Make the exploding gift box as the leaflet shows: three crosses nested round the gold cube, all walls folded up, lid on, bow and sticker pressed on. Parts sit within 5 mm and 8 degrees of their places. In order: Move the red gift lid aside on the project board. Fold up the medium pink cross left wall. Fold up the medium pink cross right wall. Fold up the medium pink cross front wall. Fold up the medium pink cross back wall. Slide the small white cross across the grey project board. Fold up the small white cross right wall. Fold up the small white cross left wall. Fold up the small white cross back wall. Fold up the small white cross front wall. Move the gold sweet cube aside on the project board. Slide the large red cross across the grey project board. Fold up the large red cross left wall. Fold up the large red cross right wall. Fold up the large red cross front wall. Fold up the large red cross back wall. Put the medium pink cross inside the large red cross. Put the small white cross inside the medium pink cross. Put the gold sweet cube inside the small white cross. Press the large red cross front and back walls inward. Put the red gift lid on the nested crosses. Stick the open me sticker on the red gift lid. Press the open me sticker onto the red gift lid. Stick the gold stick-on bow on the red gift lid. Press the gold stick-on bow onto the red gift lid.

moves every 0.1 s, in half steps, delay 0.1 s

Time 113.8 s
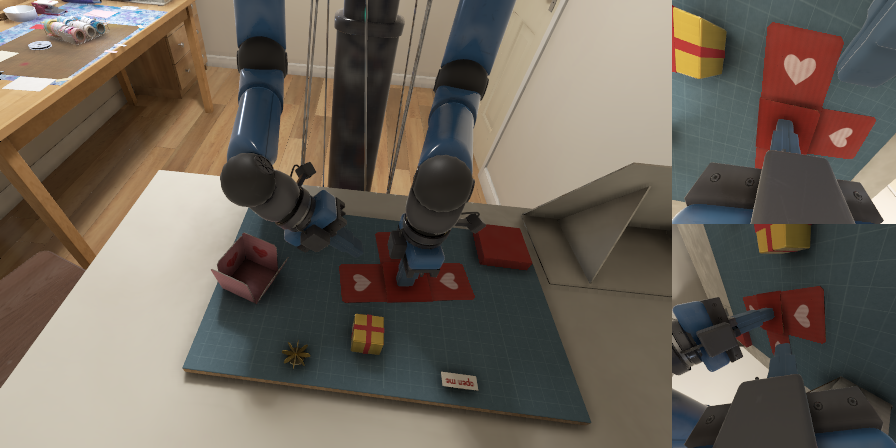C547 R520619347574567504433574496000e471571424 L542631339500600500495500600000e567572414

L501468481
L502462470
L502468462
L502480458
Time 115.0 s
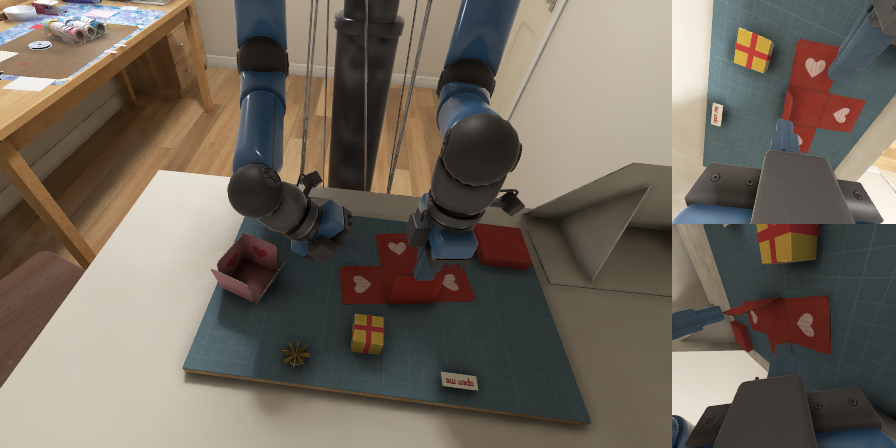C547 R524621343575566504434575496000e472570420 L543610331500600500495500600000e565568404

R519508480 L492526607
R519510480501500497500 L493538604
R518510479 L493544600
R518512479 L491546596
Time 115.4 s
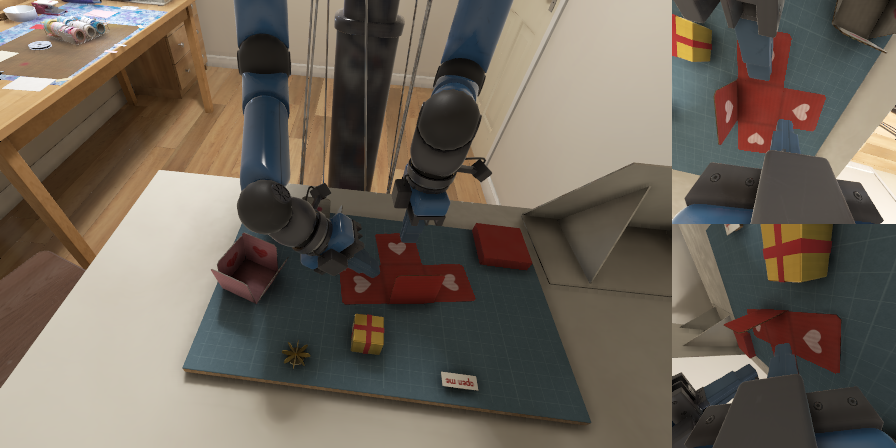C547 R528624339576565505435576496000e473568414 L542617354500600499495501600000e570574424

R519510480 L491546592
R516506484499502498500 L495540574
R510504490 L497530552
R503502494 L498516526
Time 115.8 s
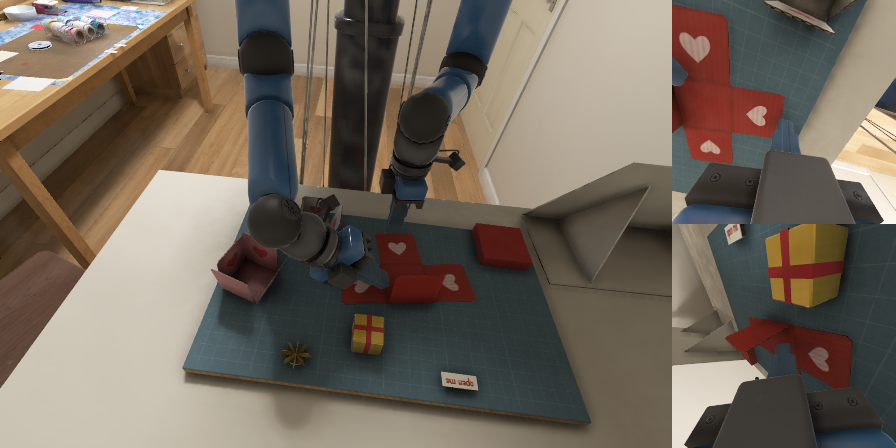C547 R532625335577564504436577497000e475565409 L540626372500600500495500600000e577576441

hold
hold
L500500500
R503502501 L498502501
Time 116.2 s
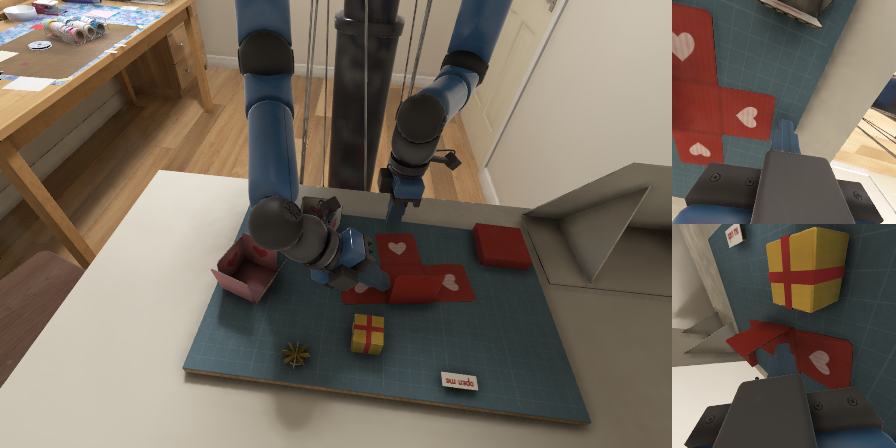C547 R532626334577564504436577497000e475564408 L540627374500600500495500600000e578576444

R513516495500498500500 L497516499500498500500
R521528488 L497528495
R515526490 L499526494
R504520495 L501518493
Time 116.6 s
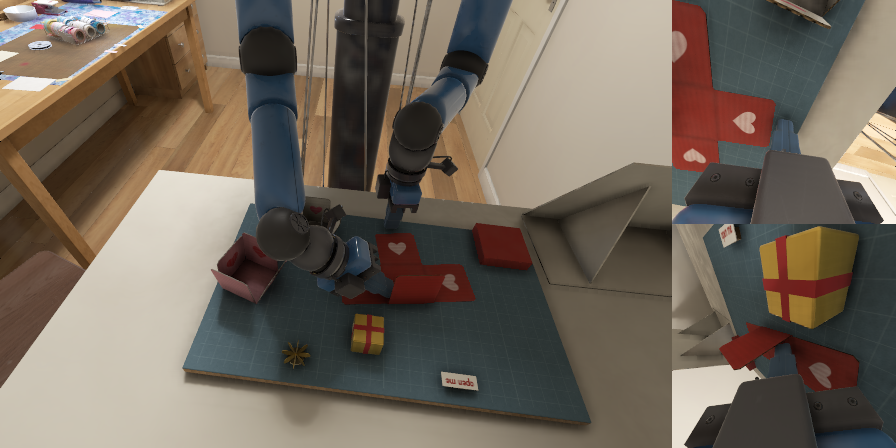C547 R535630333577564505436577496000e477562404 L539631373500600500494500600000e578576443

L500508491
L500502488
R498508501 L500502488
L500500491
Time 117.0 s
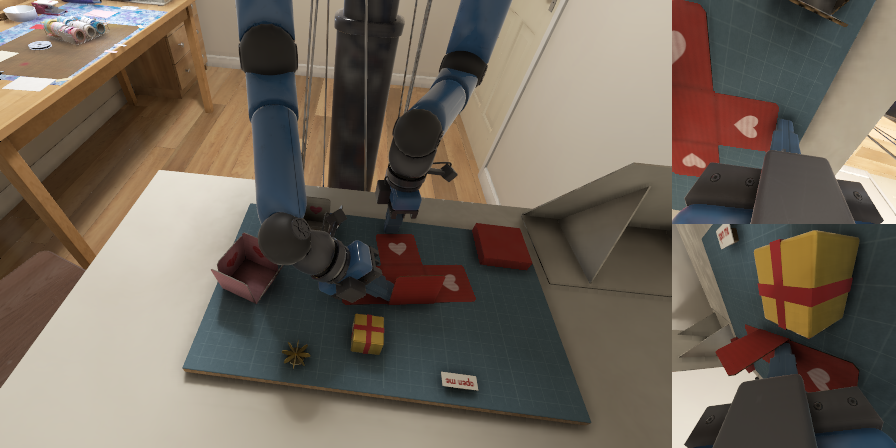C547 R535631333577564504437577496000e477560401 L540633372500600500494500600000e577576442

L500492496
L500482496
L500468491
L500454484
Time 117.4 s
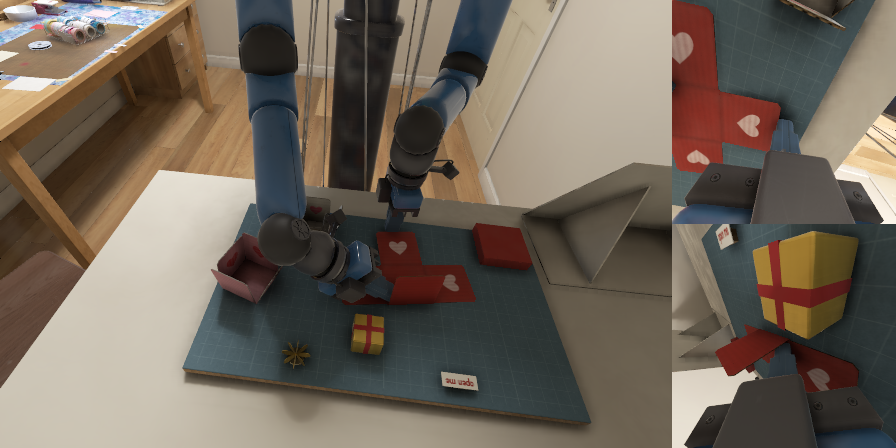C547 R535631333577563504437577496000e477560401 L540630371500600500494500600000e577576441

L501448472
L502448462
L502462449493500499500
L502480442488500500500
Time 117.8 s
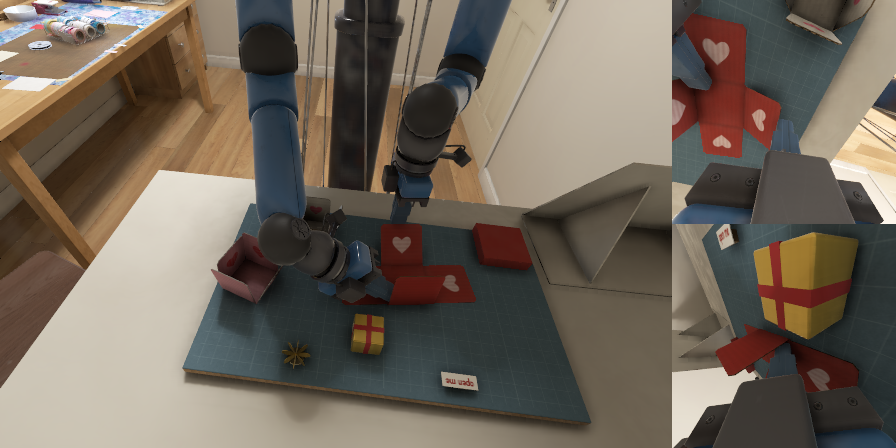C547 R535631332577564504437577496000e477560401 L540619365500600500494500600000e575576437

L504496436484500500500
L504502436483500498500
L502508446483500498500
L501512456484500500500
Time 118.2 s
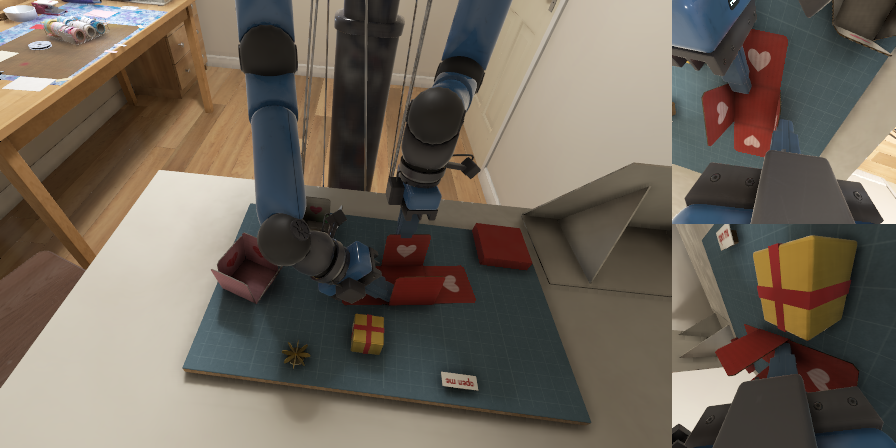C547 R535631332577563504437577496000e477560401 L541618352501599488494512599000e572575431

L502516462
L504518466
L502518474
R493504504 L500516484
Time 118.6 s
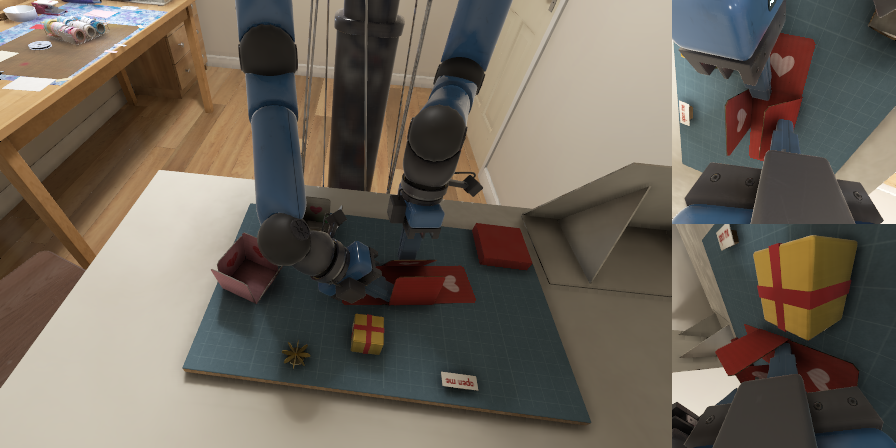C547 R535631332577563504437577496000e477560401 L541622344501599483494517598000e571575427

R467492502 L500512491
R441474500 L501510493
R435446497 L500516491507500501500
R443434497 L499524489514500501500
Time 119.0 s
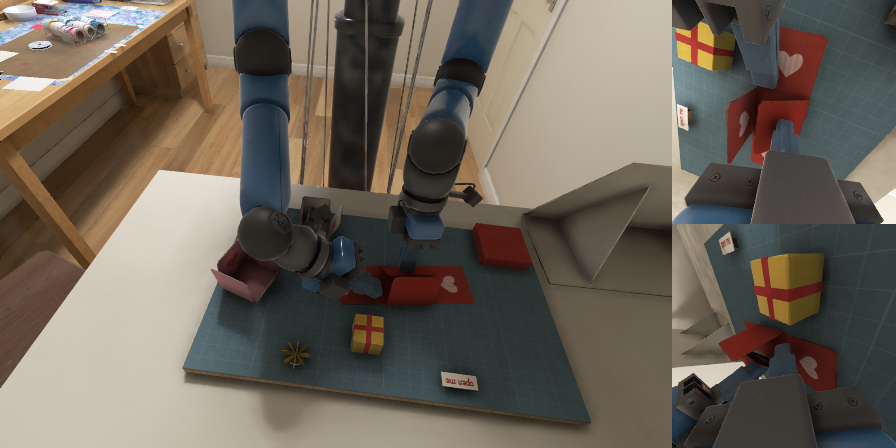C547 R527627332577564504436577496000e474562404 L542625342501599484494516599000e571575426

R468456499 L500530491519500501500
L501530493518500499500
L503518496513500500500
L502506499510500501500
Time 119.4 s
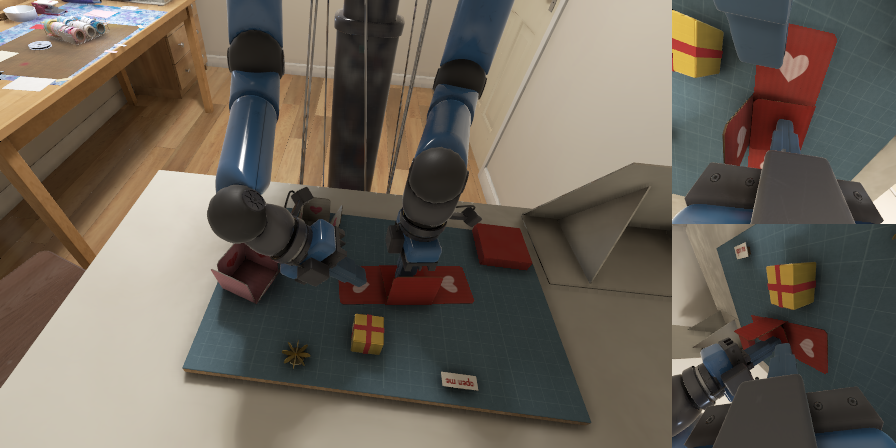C547 R521619332577564504436577496000e471564407 L541631340500600498494502600000e568573416

hold
hold
hold
hold
hold
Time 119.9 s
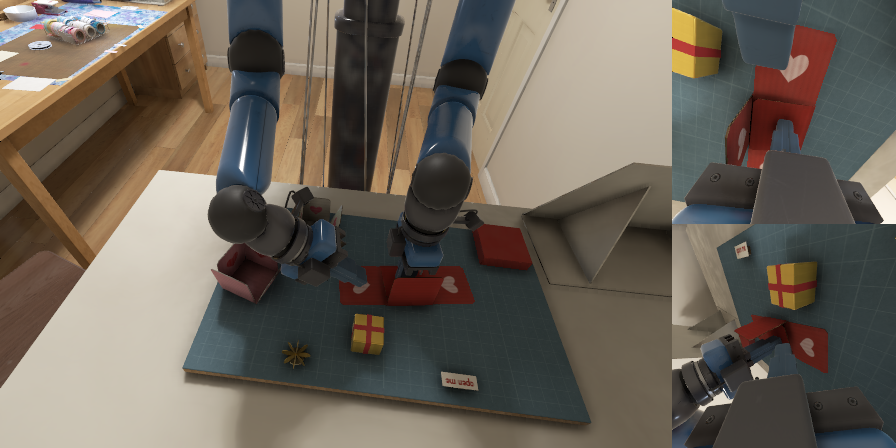C547 R521619332577564505436577496000e471564407 L541631340500600500494500600000e568572415

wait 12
L499484510
L500468521
L498464530
L499468539
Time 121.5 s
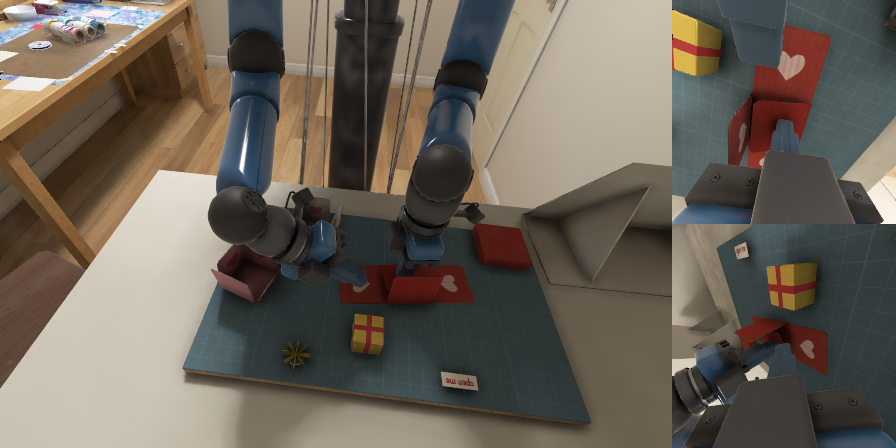C547 R521619332577564505436577496000e471564407 L541628342500600500494500600000e568573417

L498478542
L496490543
L497494540
L499492532
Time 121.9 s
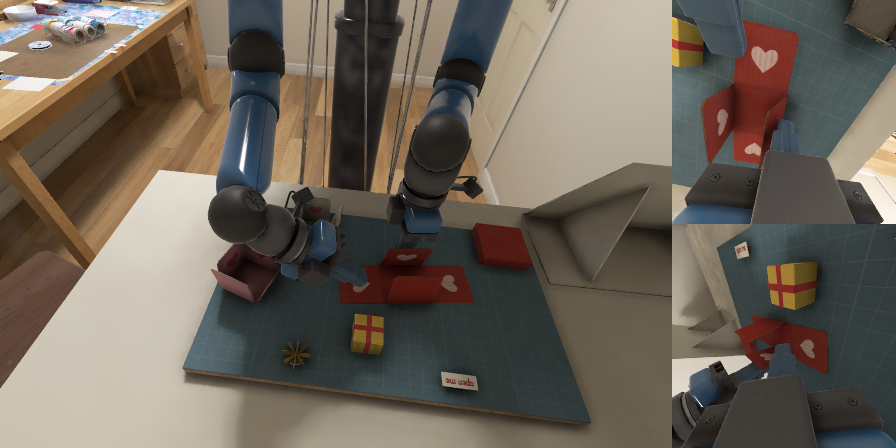C547 R521619332577564505436577496000e471564407 L541623351500600500494500600000e570574425

L499494519
hold
hold
hold
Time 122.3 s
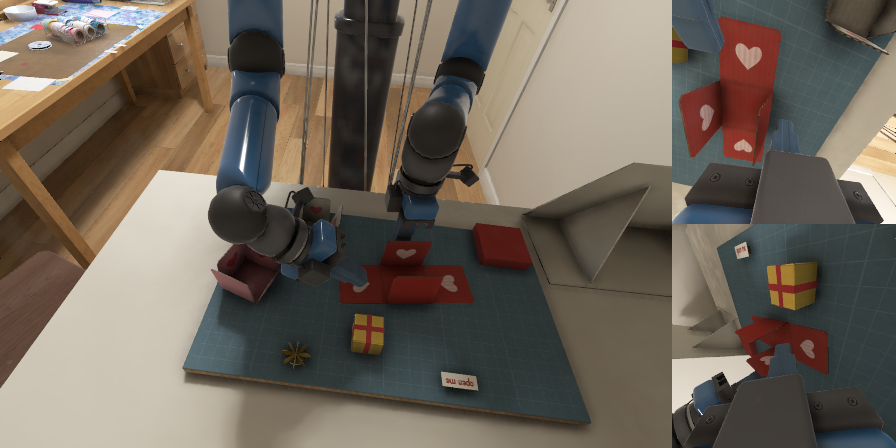C547 R521619332577564505436577496000e471564407 L541622355500600500494500600000e571575428

hold
R500494500 L500494500
R500480500e500482500 L500482500e500482500
R500466500e500464500 L500466500e500464500
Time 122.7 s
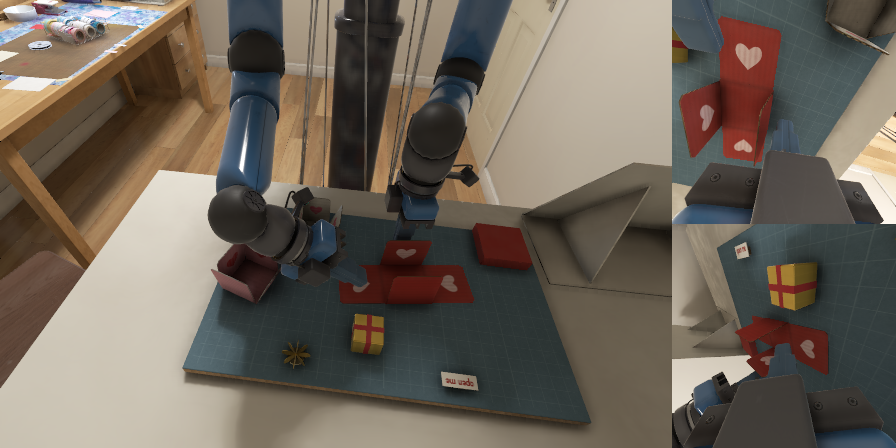C547 R521619332577564505436577496000e471564407 L541621355500600500494500600000e571575428

R500458500e499456498 L500458500e501458502
R499460503e500458500 L501462502e501460502
R498472501e500470500 L501472502e501470502
R500490500e500486500
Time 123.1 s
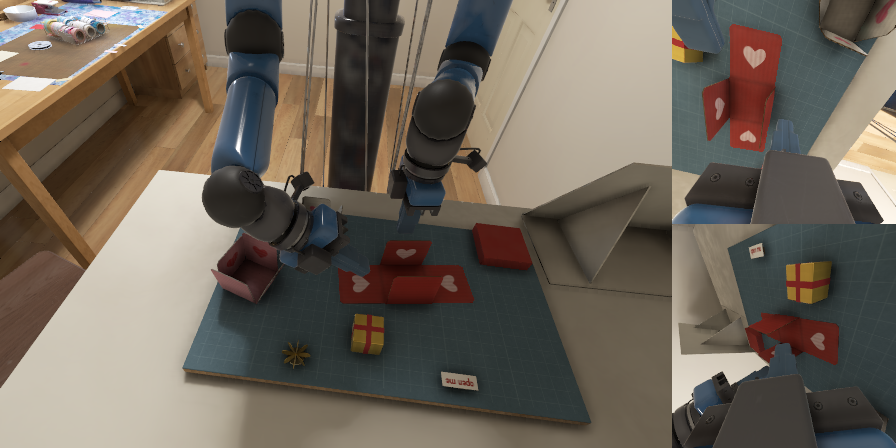C547 R521610332577564505436577496000e471556407 L541613355500600500494500600000e571567428

hold
hold
R500498500
hold
